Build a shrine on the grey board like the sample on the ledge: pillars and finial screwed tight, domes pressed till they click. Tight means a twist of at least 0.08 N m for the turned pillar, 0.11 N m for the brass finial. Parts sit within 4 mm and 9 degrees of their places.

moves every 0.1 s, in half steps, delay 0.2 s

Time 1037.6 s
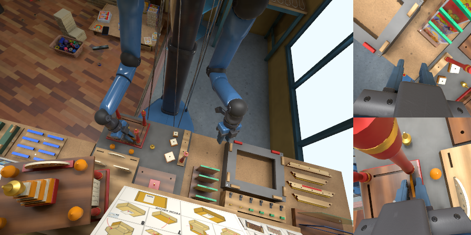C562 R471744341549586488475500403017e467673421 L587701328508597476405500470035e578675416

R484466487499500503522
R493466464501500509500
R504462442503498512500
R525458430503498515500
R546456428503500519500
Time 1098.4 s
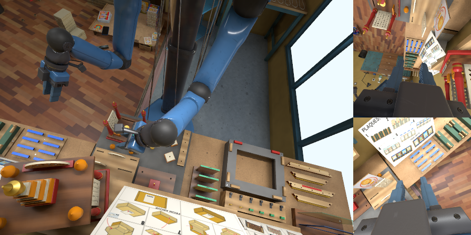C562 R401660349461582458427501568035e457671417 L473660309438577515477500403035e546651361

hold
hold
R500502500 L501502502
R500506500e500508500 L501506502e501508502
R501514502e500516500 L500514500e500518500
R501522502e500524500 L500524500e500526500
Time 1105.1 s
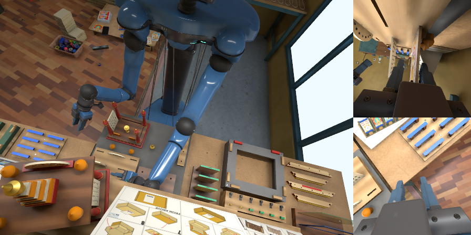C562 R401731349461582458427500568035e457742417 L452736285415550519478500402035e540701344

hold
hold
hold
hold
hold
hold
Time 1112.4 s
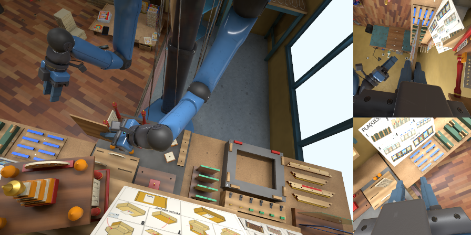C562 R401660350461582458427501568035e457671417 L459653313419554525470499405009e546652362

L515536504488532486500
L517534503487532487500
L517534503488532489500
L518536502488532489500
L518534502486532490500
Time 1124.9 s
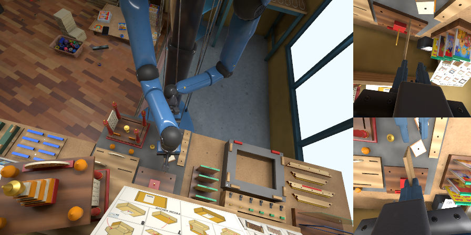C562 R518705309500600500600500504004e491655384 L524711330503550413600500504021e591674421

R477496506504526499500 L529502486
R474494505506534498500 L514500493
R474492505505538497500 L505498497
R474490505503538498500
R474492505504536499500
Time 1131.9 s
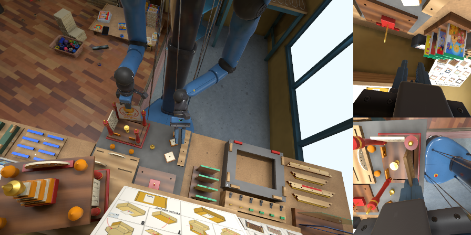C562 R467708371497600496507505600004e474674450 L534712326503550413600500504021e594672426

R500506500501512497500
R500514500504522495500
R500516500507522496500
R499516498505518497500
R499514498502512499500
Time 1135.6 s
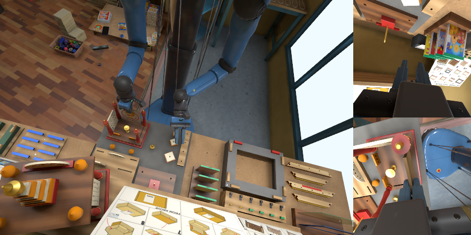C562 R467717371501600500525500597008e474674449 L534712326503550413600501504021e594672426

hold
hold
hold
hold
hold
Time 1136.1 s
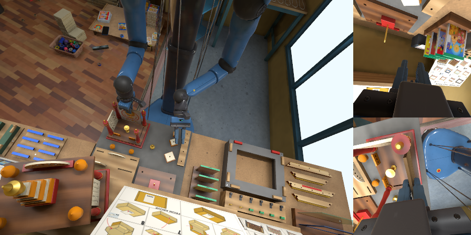C562 R467718371501600500525500597010e474674449 L534712326503550413600501504021e594672426

hold
hold
hold
hold
hold
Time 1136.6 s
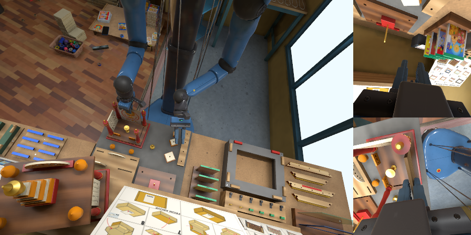C562 R467718371501600500525500597010e474674449 L534712325503550413600500504021e594672426

hold
hold
hold
hold
hold
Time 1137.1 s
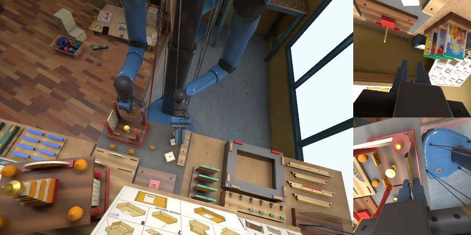C562 R467718371501600500525500597010e474674449 L534712325503550413600500504021e594672426

R500500500500500500510
hold
hold
hold
hold
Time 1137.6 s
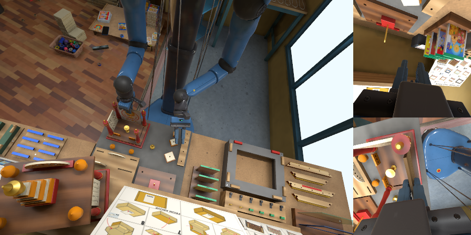C562 R467718371501600500525500597010e474674449 L534712325503550413600500504021e594672426

hold
R500498500
R500488500
R500478500
R500468500
R498464501
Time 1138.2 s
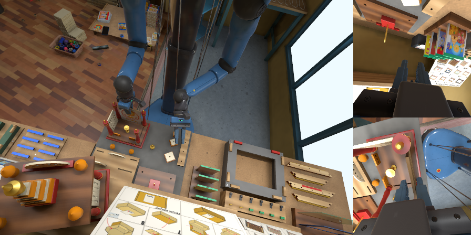C562 R467717371501600500525500597020e474674449 L534712325503550413600500504021e594672426

R494472492
R489484481497500499500
R481494460494500502500
R471498442492500503515
R460502426492498503500
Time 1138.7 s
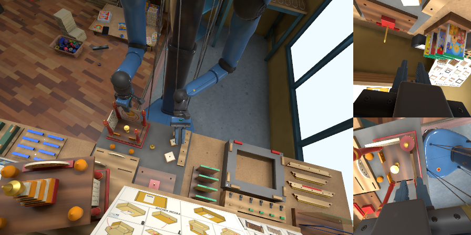C562 R466709369501600499524501597020e474674445 L534712326503550413600501504021e594672426

R455506415494498502500
R452510410496500501500
R452514410
R451518412500498500500
R452518414503498501500
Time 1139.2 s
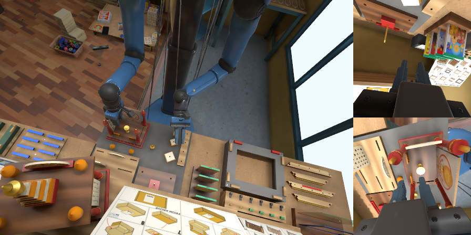C562 R455711348499600493524507597035e471674427 L534712326503550413600501504021e594672426

R452520414504498499500
R452522414504500499500
R452522417506500501500
R454522420506500501500
R463520433
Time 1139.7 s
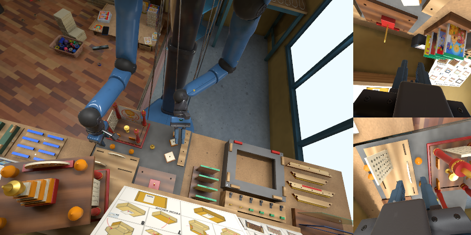C562 R441716324500600497523503597035e463667402 L534712326503550413600500504021e594672426

R470518448500498500500
R481516467500500500500
R492512484
R498506494
hold
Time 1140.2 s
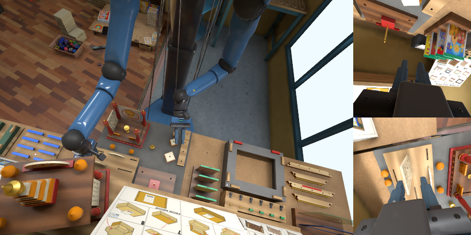C562 R432722308501600500522499597035e456655384 L534712325503550413600500504021e594672426

R500500500
hold
hold
R502506499
R502514499
R502526499
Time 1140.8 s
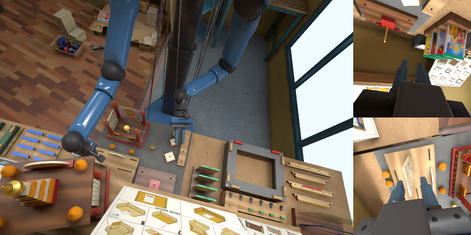C562 R431723307500600500523500597035e455655383 L534712325503550413600500504021e594672426

R500532500
R500528500
R500518500
R500508500
hold
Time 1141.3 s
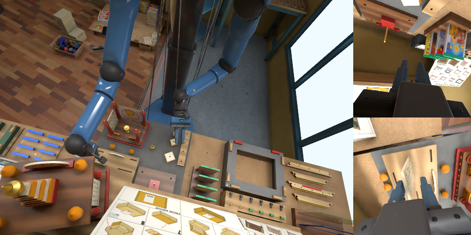C562 R431730307500600500523500597035e455653381 L534712325503550413600500504021e594672426

hold
R500500500500500500465
hold
hold
hold
hold
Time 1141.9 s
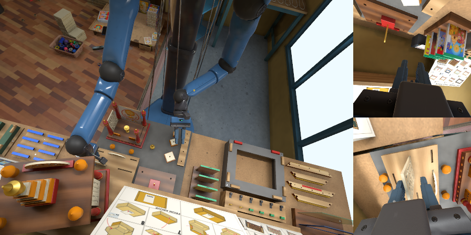C562 R431731307500600500523500597033e455653381 L534712325503550413600500504021e594672426

hold
hold
hold
R500498500
R500488500
R501476502
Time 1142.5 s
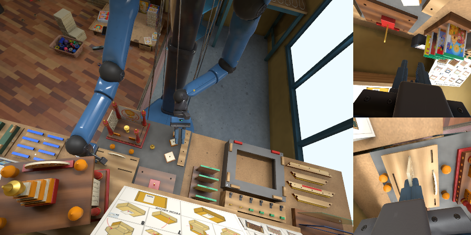C562 R431731307500600500523500597004e455653381 L534712325503550413600500504021e594672426

R502468503500498500500
R506464506500494500500
R514460514499486503500
R525462527499476503500
R536466539498470501500
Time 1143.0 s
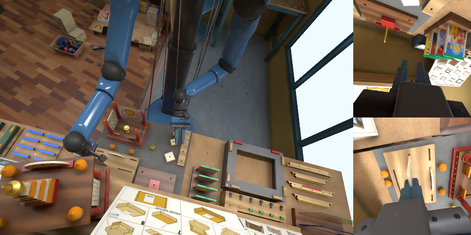C562 R432723307500600500519500598004e456655383 L534712325503550413600500504021e594672426

R543470546498466501500
R544476552498462501500
R544478555498462501500
R545480557498462501500
R546484558500462500500
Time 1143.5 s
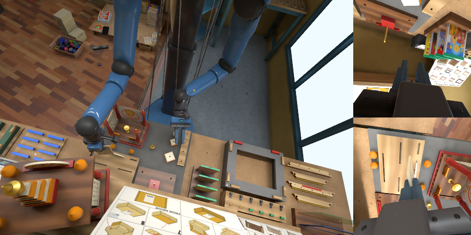C562 R443715319498600497488503599004e462665396 L534712325503550413600500504021e594672426

R548486557500464500500
R548488557500464500500
R547490555502462499500
R546494554502462499500
R547498548502464499500
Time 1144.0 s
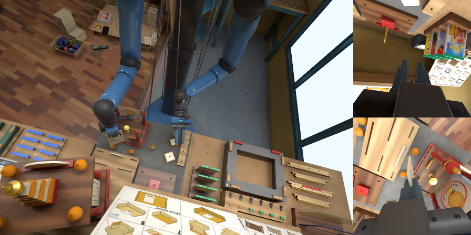C562 R454711333499600495458504591004e468671413 L534712325503550413600500504021e594672426

R546502547502464499500
R544504540502464499500
R543508536504464499500
R542512530504462499500
R540516524503462501500
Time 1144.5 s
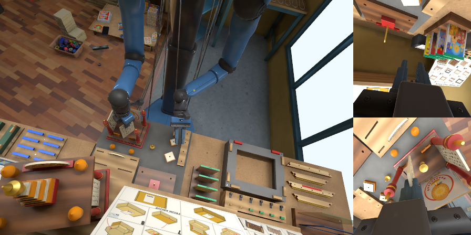C562 R467710346501600496429504570004e472674425 L534712325503550413600500504021e594672426

R539520519503466501500
R536522514503468501500
R532524508500468500500
R528524503500470500500
R522522500501478502500
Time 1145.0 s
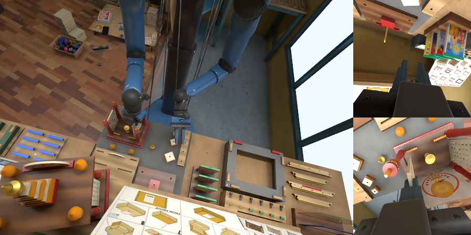C562 R479716353501600500408501539004e473675430 L534712325503550413600500504021e594672426

R513520498501486502500
R507518500500494500500
R503516501
R500510500
hold
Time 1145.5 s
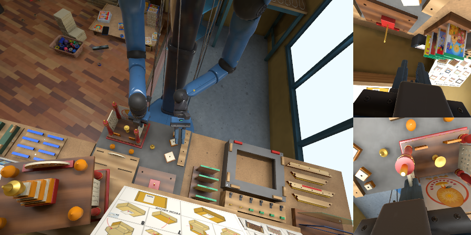C562 R483722353500600500403500525004e473675431 L534712325503550413600501504021e594672426

hold
hold
R501500502498498501500
R499500503494498502500
R499502503492500503500
R499506503
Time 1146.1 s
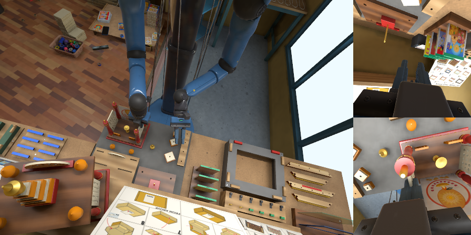C562 R483723353500600500403500524004e473675431 L534712325503550413600500504021e594672426

R501508504
R502506506
R501506504
R499506498504498499500
R498506497506498498500
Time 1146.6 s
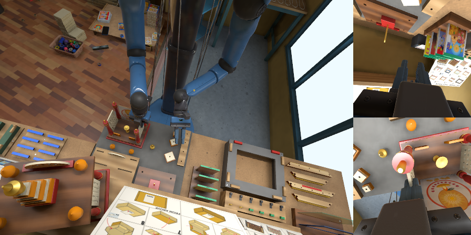C562 R484724354499600496403500525004e473675435 L534712325503550413600501504021e594672426

R497506495506500498500
R498506497504500499500
R499506498503500501500
R499506498
hold
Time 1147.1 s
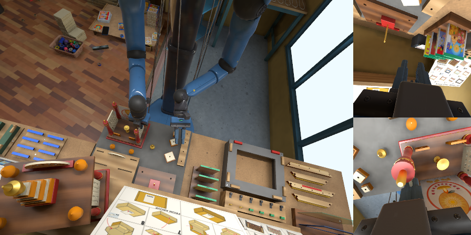C562 R483726353500600500403500524004e473675432 L534712325503550413600501504021e594672426

hold
hold
R499500498
hold
hold
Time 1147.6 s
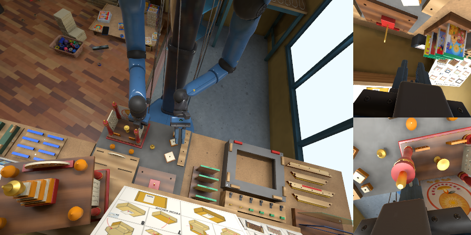C562 R483726353500600500403500524004e473675431 L534712326503550413600501504021e594672426

hold
R500500500500500500510
R500500500500500500506
hold
hold
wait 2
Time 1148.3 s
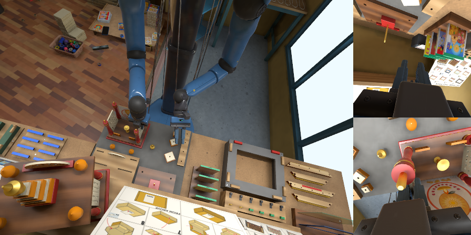C562 R483726352500600500403500524013e473675431 L534712325503550413600500504021e594672426

hold
hold
hold
hold
hold
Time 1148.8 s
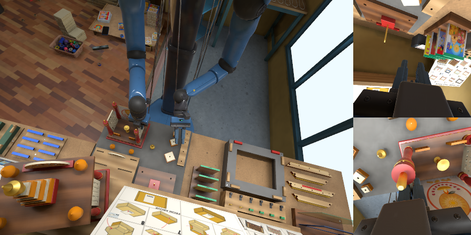C562 R483726352500600500403500524010e473675431 L534712325503550413600500504021e594672426

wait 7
R500500500500500500510
hold
hold
hold
hold
hold
R501498502
R501490502 L505500497503494501500
R499480503 L513498491506486501500
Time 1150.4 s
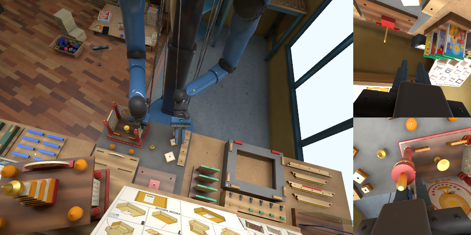C562 R483726352500600500403500524020e473675431 L534712325503550413600500504021e594672426

R500468500 L521498484507478503500
R497464499 L525498481509470503500
R491472501 L529496478509466503500
R479482504 L532498479511466505500
R457488512 L532498479511464505500
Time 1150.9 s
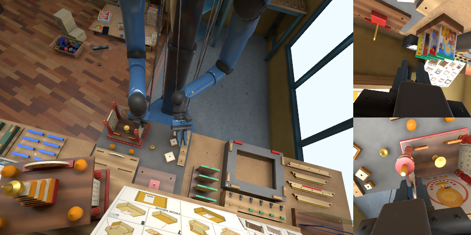C562 R483720353500600500403500524020e473675431 L538711322516554418598502520021e589674423

R436490516500500500527 L532496479511464505500
R418492521 L530498480510464508500
R407494523 L530498480509464506500
R406500524 L528498481507464507500
R411502521499502503500 L528498481507464507500
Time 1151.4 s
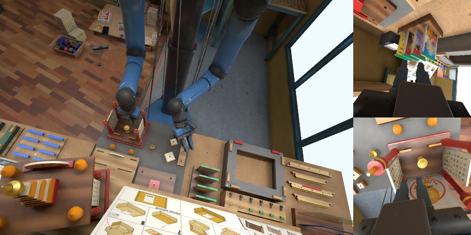C562 R469717356501600500403501524020e473675434 L547711316538563433586503552021e579675414

R423506518 L528500481508464509500
R442508514 L528500481507464510500
R463508510 L528500481506464508500
R479506504 L527500482506464508500
R489504502 L525498483504464509500
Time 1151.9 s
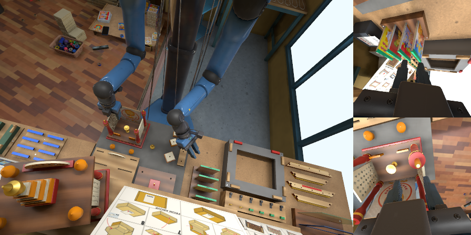C562 R447718362501600500403501525047e472675436 L555711311552571453563505578021e571674403

L524500482504464509500
L524500482503464508500
L523500484503464508500
L523500484504464509500
L522502483502464511500
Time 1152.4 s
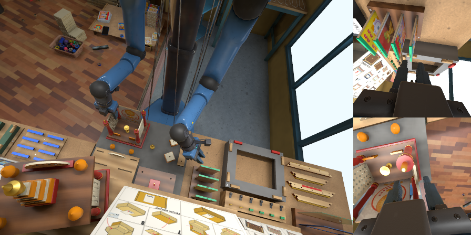C562 R444719362500600500403500525047e472675436 L561711306558577474535505593021e565671390

L521502484501464509500
L521500484500464507500
L521500484500464507500
L519502485499464510500
L519502485498464508500
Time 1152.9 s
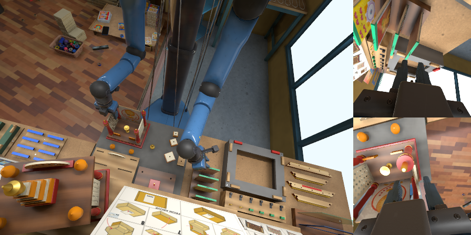C562 R444719362500600500403500525047e472675436 L568711301556583498497505600021e564666377

L519502485500464507500
L517502486500464507500
L517502486498464508500
L517502486497464507500
L517500486497462507500
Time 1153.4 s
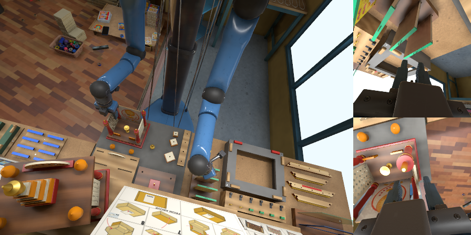C562 R444719362500600500403500525047e472675436 L573712297548586516463504593021e565660365

L516500487497462507500
L516502487499464506500
L516502487499464506500
L516500487496464505500
L517500489496464505500
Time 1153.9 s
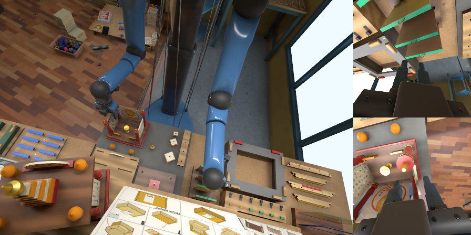C562 R444719362500600500403500525047e472675436 L578713293534589529432502574021e569653355

L515500490498464504500
L513500491498462504500
L512498489498462504500
L512498489498464504500
L513498491499464503500
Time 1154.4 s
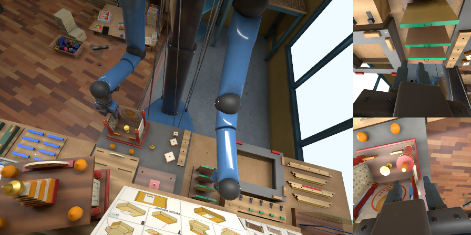C562 R444719362500600500403500525047e472675436 L582713290519591536411500545021e575646347

L513498491499464503500
L512498492498462504500
L513498494499462503500
L513496494499464503500
L511494495499464503500
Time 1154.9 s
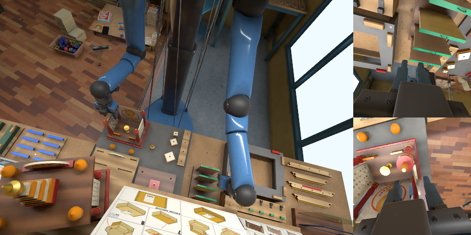C562 R444719362500600500403500525047e472675436 L585713287502592539401497511021e581640342

L511494498499462503500
L512494497499462503500
L511494498501464504500
L511492498502464503500
L511492498502462503500
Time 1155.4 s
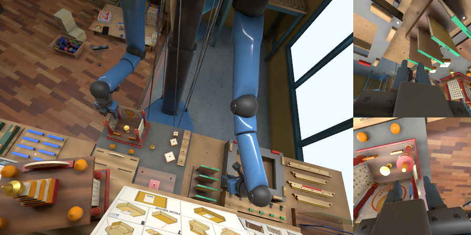C562 R444719362500600500403500525047e472675436 L588712286486592537403495475021e587639341

L511490498501462504500
L510490501501464504500
L510488501502464503500
L509488503502464503500
L509486503502462503500
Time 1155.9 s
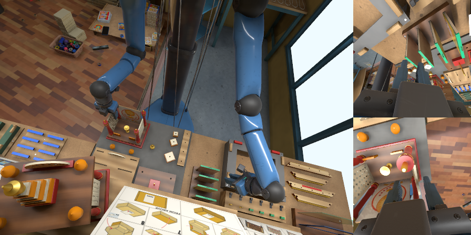C562 R444719362500600500403500525047e472675436 L591710285472591531416492446021e592642345

L509486503503462505500
L509484503502464506500
L509484503502464506500
L508482504502464506500
L509480506502464506500
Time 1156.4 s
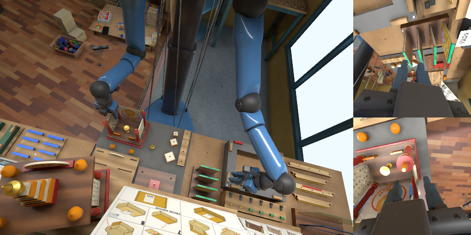C562 R444719362500600500403500525047e472675436 L594706286459589521441491420021e596648351

L510480508503464508500
L509480506501464509500
L509478506500462507500
L510478508503464508500
L510476508501464509500
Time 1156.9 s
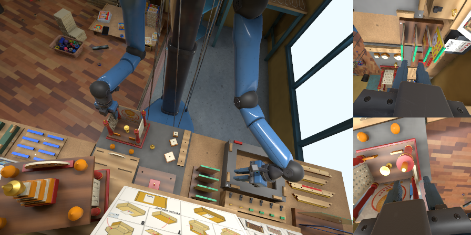C562 R444719362500600500403500525047e472675436 L596700287448585504476490403021e598654359

L510474508501464509500
L511474509499464510500
L511472509498464508500
L511472509498464508500
L511470509499464510500
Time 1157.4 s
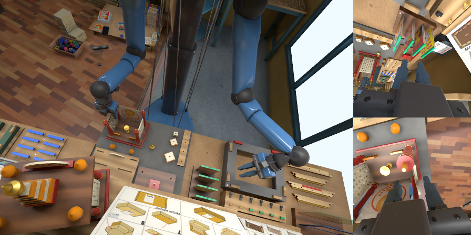C562 R444719362500600500403500525047e472675436 L599694289443581485512490401021e599660369

L511470512498464511500
L511468512497466509500
L512468511497466509500
L513466513497464509500
L513464513497464509500
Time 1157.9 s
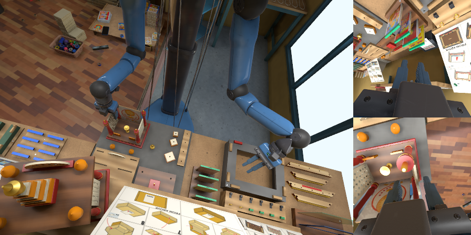C562 R444719362500600500403500525047e472675436 L603685292445576464546491411021e597666379

L511468512496468508500
L507482507496482505500
hold
hold
L500500500500500500500
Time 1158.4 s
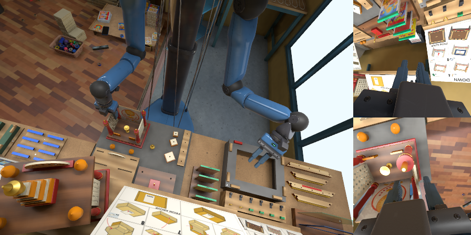C562 R444718362500600500403500525047e472675436 L606677295453570447570493429021e594669388

hold
L501496502500496500500
L506482508498484504500
L512468514496470508500
L514462514492464510500
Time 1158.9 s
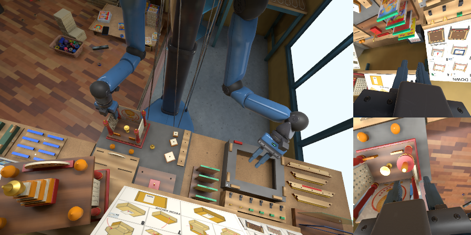C562 R444719362500600500403500525047e472675436 L606677295453570446570493429021e594670388

L516460516491464508500
L516458516491466508500
L516458516491466508500
L517458518492464506500
L517458518490464507500
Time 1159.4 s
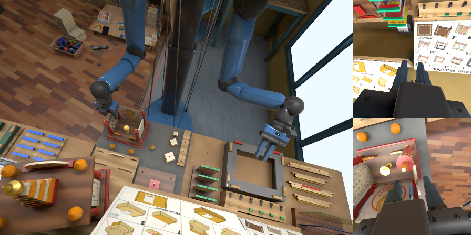C562 R444718362500600500403500525047e472675436 L610667299468563429589496455021e590672396

L517458518490466507500
L517458518489466505500
L514460517491468504500
L513466516492474503500
L509476511494482502500
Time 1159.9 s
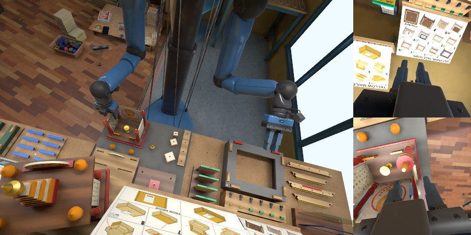C562 R444719362500600500403500525047e472675436 L615655304490554417599499488021e585674404

L507486507496488501500
L504492502
hold
hold
hold
